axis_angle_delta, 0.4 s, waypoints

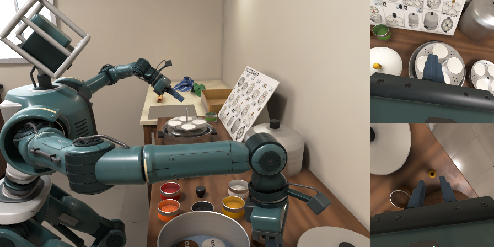R 537 -578 893, 14 -10 -98, -58 -81 0, 32. L 498 215 998, 75 -18 -64, -23 -97 0, 0. Base. Camera 293 -973 1315, 17 93 -34, 98 -19 -2

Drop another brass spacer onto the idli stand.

right position: 0.3 -0.2 -2.4; rotation: -0.27 -0.59 0.76 1.6
left position: 0.0 0.0 0.0; rotation: -0.23 -0.91 -0.34 0.2
base: 0.0 0.0 0.0
